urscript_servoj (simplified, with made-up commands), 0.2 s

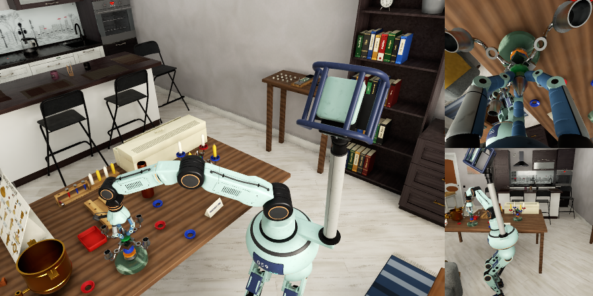R joints 60 51 54 9 71 103, 312 -571 187, 0 0 -100, -97 -24 0, 19, tips 0 -16 147, 16 11 147, -15 8 146. Torso joints 236. Base. Camera 927 393 1230, -71 -48 -52, -53 85 -6
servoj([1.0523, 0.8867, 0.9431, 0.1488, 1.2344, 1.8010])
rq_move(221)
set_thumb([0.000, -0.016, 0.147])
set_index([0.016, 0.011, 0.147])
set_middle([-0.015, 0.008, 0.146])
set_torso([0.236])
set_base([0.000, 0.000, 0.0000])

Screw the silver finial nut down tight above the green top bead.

servoj([1.0513, 0.8896, 0.9367, 0.1441, 1.2327, 2.2751])
rq_move(248)
set_thumb([0.000, -0.004, 0.140])
set_index([0.001, -0.003, 0.138])
set_middle([0.002, 0.002, 0.138])
set_base([0.000, 0.000, -0.0003])
